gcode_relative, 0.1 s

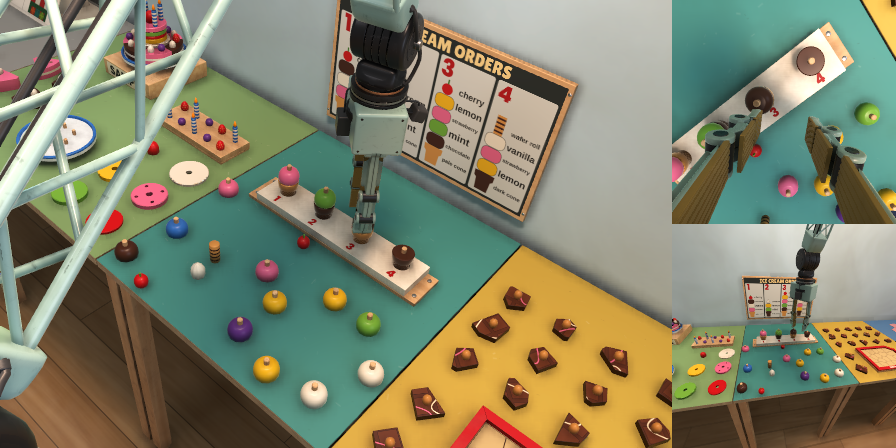R 785 179 143, 1 0 -100, -71 -71 -1, 59. Camera 62 -288 883, 60 43 -67, 64 -76 9

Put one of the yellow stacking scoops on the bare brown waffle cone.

G91 G1 X-19.5 Y-7.3 Z-10.9
